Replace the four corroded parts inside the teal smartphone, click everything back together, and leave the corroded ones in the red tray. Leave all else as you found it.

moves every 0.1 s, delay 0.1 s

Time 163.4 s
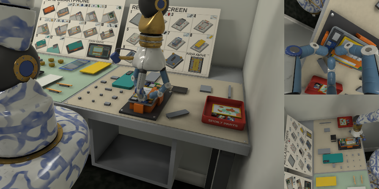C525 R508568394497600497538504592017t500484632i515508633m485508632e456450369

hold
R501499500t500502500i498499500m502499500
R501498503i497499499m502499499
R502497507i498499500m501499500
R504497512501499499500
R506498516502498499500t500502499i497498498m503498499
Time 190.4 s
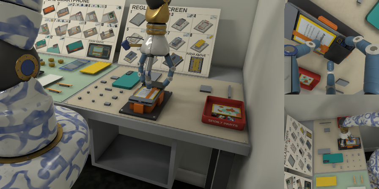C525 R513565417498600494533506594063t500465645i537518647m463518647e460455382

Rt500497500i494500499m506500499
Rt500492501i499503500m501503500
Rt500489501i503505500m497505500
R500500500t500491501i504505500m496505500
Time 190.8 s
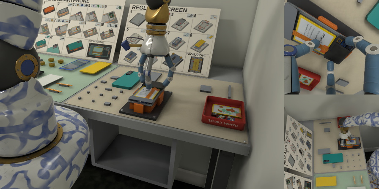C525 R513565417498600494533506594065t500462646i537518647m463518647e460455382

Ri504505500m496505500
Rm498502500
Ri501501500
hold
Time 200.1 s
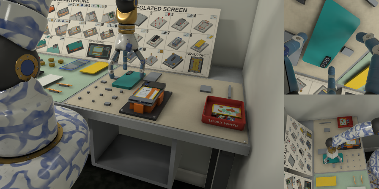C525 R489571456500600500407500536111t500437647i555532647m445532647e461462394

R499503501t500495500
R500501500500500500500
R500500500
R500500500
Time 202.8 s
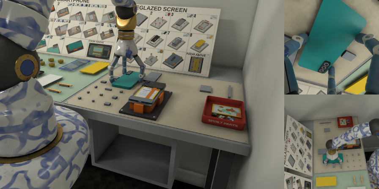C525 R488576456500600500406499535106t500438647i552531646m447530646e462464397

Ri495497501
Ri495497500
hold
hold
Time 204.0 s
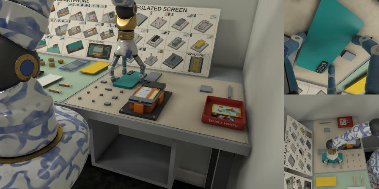C525 R488576456500600500406499535102t500435647i546527646m449530647e462464396

hold
Rt500504500i500499500m501500500
Rt500510500i494495500m506496500
Rt500515500i488492499m512493500
Rt500517500i484489498m516490499
Ri484489498
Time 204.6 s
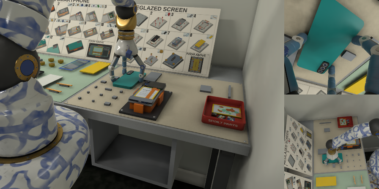C525 R489576456500600500406499535098t500438646i545528646m451528646e462464396

Rt500517500i485487498
Ri488486498m507493500
Ri489485498
R500499500e496499502
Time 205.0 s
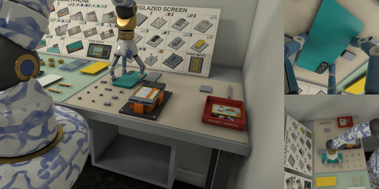C525 R488576456500600500406499535091t500438646i540528646m457526646e462464397

R500497500t500516500i490484498m506493500
R500496500
R501495500i491483498
R500495500
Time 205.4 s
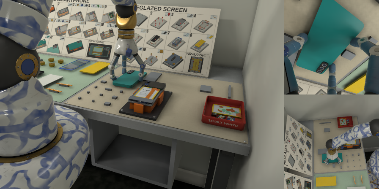C525 R489575456500600500406500535091t500438646i541528646m458526647e461464397

R500496500i491483498m504493500
R500497500
hold
hold
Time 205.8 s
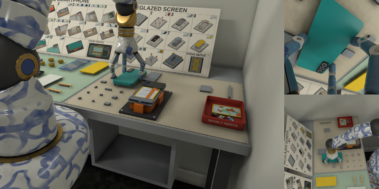C525 R489573456500600500406500535091t500438646i542527646m458526647e461463396

Ri491483498m502493499
R500498499
R500495499
R501490496
R503485491i490484498m502492500
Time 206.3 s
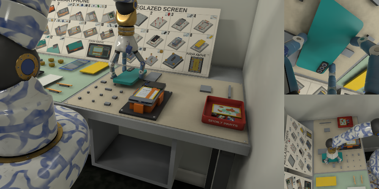C525 R489572456500600500406500535092t500437646i542526646m458526646e461463395

R506484484
R509485477500499500500
R510487471500499500500m501492499
R511488466
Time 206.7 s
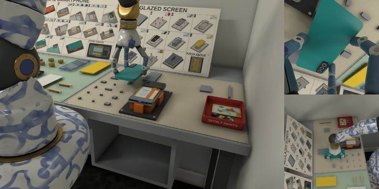C525 R492565448500600501406500534092t500437646i542526646m457526647e460458389

R513491464500500500500
R514494463
R513496462
R513497462
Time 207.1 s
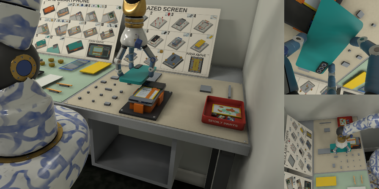C525 R497562432500600501406499534092t500437646i541526646m457525646e459453377

R513499464t501518500i491485498m501492500
R512500467500500500500
R510502472
R508504475
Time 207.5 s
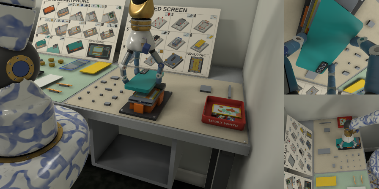C525 R503562416500600502406499534092t500437646i541526646m456525647e457450369

R506505482
R504504489
R502504495
hold
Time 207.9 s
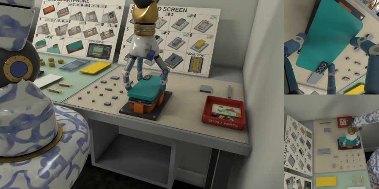C525 R505564409500600502406499534092t500437646i541526646m456525647e457450366

hold
R500499500
hold
R500501500500499500500
R499503499
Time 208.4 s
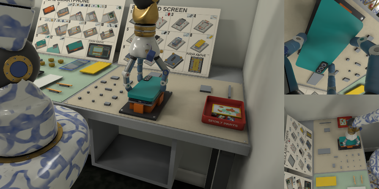C525 R505564409500600501406499534092t500437646i541526646m456525647e458450367

R499503499499499500500
R500502500
R500502501t501518501m500492500
R500503500
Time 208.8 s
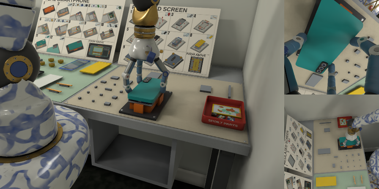C525 R505565409500600500405500532092t500437646i541526646m456525647e458450367

R500504500
R500504500
R499503500
R500503500
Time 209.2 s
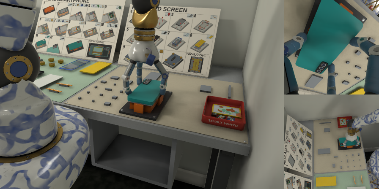C525 R505567409500600500405500532092t500437646i541526646m456524647e459450368

hold
hold
R501502500t501525499i489483497m505490499
R500504500t501530498i483479495m512486498
R500506500t501530498i482478494m512486497
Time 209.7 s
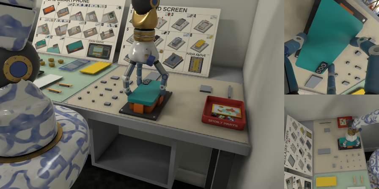C525 R505567409500600501405500532091t500437646i541526646m456524647e459450368

R500507500t501527498i482477494
R500508500t501527499i483477495
R500510500m509486498
R500511500t500527499i478484495m520489497
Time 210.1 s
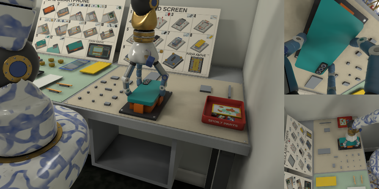C525 R505568409501600501405500532090t500437646i540526646m458524646e459450369

R501512500
R500513500
R499513501
R499514501
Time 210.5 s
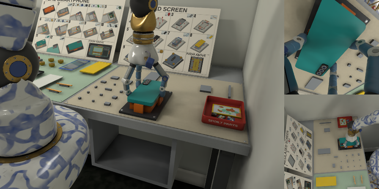C525 R505569409503600500406503533083t500438646i533527645m464526646e460451369

R501500501500500500500
R501500501
hold
hold
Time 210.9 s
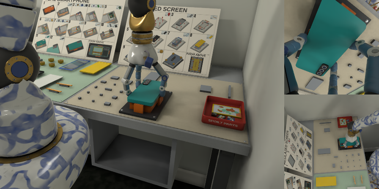C525 R505569409504600500406504533082t500439646i533528645m466527646e459451369

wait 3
Rt500519500i487489497m509491498
Rt500506501i496495500m503496500
Rt500499500i501500500m499500500
Rt500499500i502500500m499500500
Rt500498500i502500500m498501500
Rt500498500i502500500m498501500
Rt500496500i507502500m492502500
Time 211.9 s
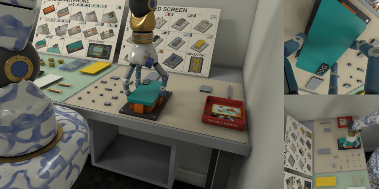C525 R505569409504600500406503533087t500436646i534529646m465528646e459451369

Rt500492500i520507500m482505500
Rt500488500i527510499m480506500
Rt500492500i518504500m484504500
Rt500500501i508499500m492502500
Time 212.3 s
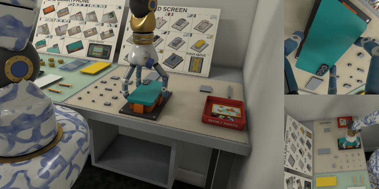C525 R505569409503600500406503533112t500428646i550535646m450532646e459451369

Rt500505501
Rt500507501m499500500
Rt500506500
R500499500
R500493500500500503500
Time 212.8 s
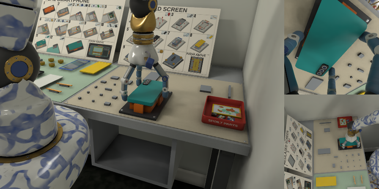C525 R505569409503600500406503533120t500431647i559534646m442534646e459451369

R499486500501499504500
R499482500501499503500
R499479499t500497500i502501500m497501500
R500472499
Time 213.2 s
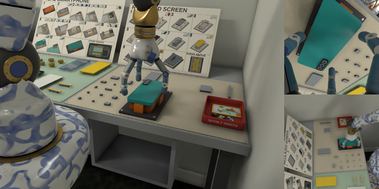C525 R505564409499600501405499532118t500433646i559534646m442534646e458450367

R499466498t500497500
R497462497t500496500i503502500m496502500
R495462495t500499500i501501500m498501500
R493466493t500495500i505503500m495503500
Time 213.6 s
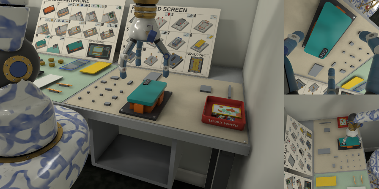C525 R504550408499600501405499532124t500429647i561535646m439535647e452447360

R492474493t500499500i501500500m499501500
R494483495t500494500i506503500m495503500
R497491496t500495500m496502500
R499496498m496502500
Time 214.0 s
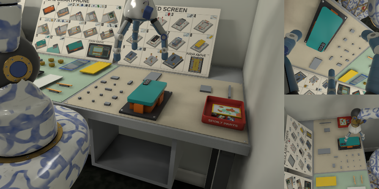C525 R501538405499600501405499532133t500426646i564537646m435537647e446446353

hold
hold
hold
hold
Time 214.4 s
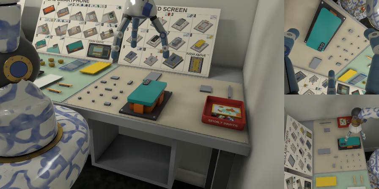C525 R501537405499600501405498532142t500421646i568539646m431539646e445446352

hold
hold
hold
hold
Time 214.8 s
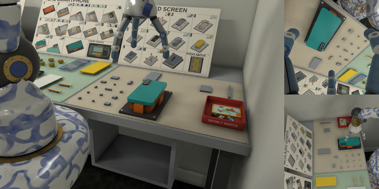C525 R501537405499600501405498532142t500421646i568539646m431539646e445446353

hold
hold
hold
hold
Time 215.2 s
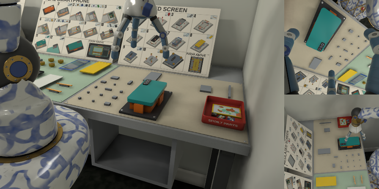C525 R501537405499600501405498532142t500421646i568539646m431539646e445446353

done
